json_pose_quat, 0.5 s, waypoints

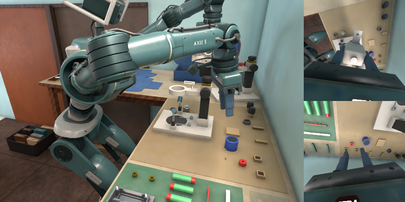R 486 -279 194, 17 2 -98, -13 99 0, 36. L 466 12 292, 1 1 -100, 80 -60 0, 56. Base. Camera 325 -852 472, -9 91 -41, 100 10 -1
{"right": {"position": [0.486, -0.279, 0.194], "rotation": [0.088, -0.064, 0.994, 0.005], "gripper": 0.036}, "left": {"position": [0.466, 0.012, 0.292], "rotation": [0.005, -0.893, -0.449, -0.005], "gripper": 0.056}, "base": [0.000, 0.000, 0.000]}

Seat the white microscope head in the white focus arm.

{"right": {"position": [0.487, -0.278, 0.194], "rotation": [0.089, -0.059, 0.994, 0.004]}, "left": {"position": [0.391, -0.035, 0.302], "rotation": [0.002, -0.999, -0.048, -0.005], "gripper": 0.046}}
